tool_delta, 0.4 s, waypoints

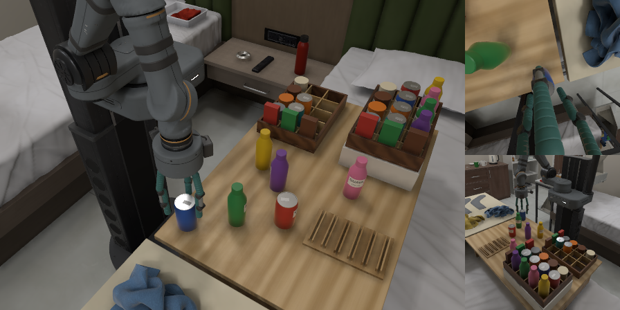R -111 680 554, -1 100 0, -11 0 -99, 70. Base. Camera 1562, 0 69 73, 100 0 0

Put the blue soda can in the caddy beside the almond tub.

R499500506500501500447 B500500500
